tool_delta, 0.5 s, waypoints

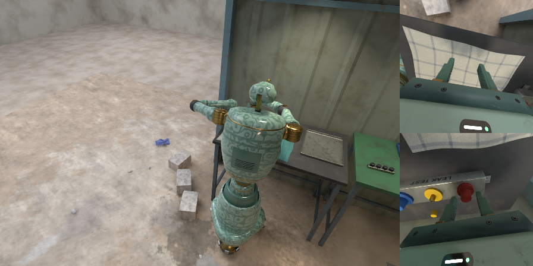R 500 1133 1805, 11 95 29, -94 0 35, 44. L 273 1147 1648, 0 100 0, 47 0 88, 54. Base. Camera 1206, 1 60 80, 100 -2 0

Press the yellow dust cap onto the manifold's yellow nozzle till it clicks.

R446432483506496514500 L500500501500500500500 B500500500
